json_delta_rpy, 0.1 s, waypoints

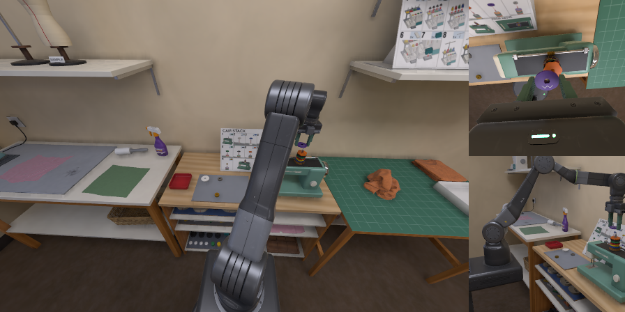R 613 -299 332, 0 0 -100, 1 -100 0, 48. Base. Camera -82 4 776, 79 5 -62, 7 -100 0

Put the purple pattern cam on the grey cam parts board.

{"arm": {"position": {"x": -5.9, "y": 61.7, "z": -5.8}, "rotation": {"roll": -0.3, "pitch": 0.6, "yaw": 0.8}, "grip": 0.35}}
